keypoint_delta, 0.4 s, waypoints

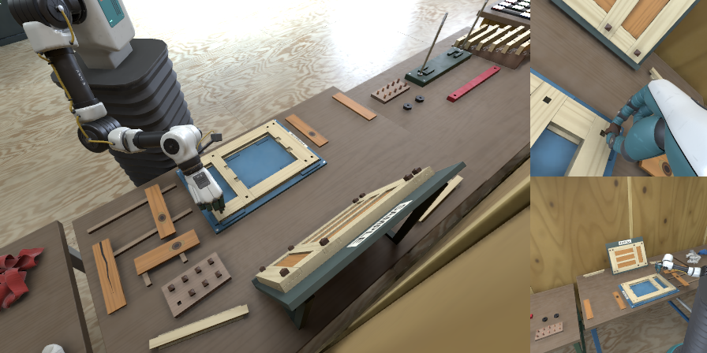R -184 671 416, 3 100 -4, 58 -5 -81, 1, tips 15 36 124, 16 60 125, 7 45 63, -10 43 56, -22 42 51. Base. Camera 1560, -5 79 61, 100 6 0

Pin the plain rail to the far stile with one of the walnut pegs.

R501501500503500496498500503t501512496i502490497m500500500r500500500l501500500 B500500500
